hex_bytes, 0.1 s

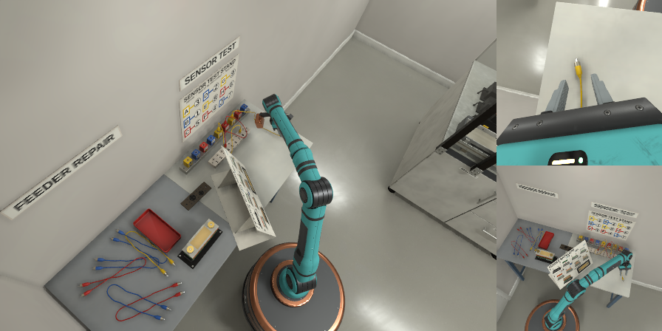R 394 1287 1025, 47 87 -10, -21 0 -98, 44. Camera 1339, 13 85 51, 99 -15 0

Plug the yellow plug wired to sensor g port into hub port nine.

8137FB839800800800999
